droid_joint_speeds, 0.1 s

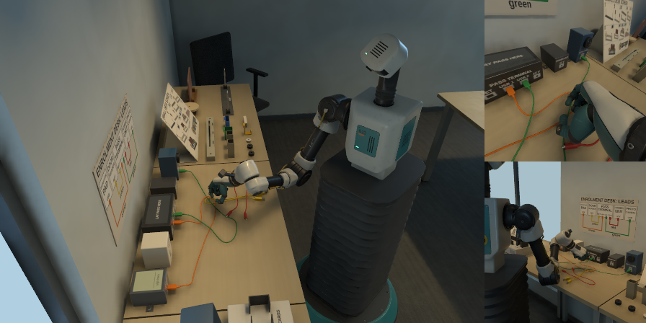R joints 14 14 105 -25 -96 101, 473 -416 68, 44 -5 -90, -15 -99 -2, 10, tips 17 29 106, 18 65 108, 6 44 75, -10 40 66, -22 39 59. Torso joints 305. Base. Camera 1156 472 1048, -56 -59 -58, -72 70 -1

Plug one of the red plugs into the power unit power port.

[-0.42, 0.11, 0.49, 0.25, 0.25, -0.29, 0.89, 0.000, 0.000, 0.000, 0.000, 0.000, 0.000, 0.000, 0.000, 0.000, 0.000, 0.000, 0.000, 0.000, 0.000, 0.000, 0.000, 0.000, 0.000, 0.00]
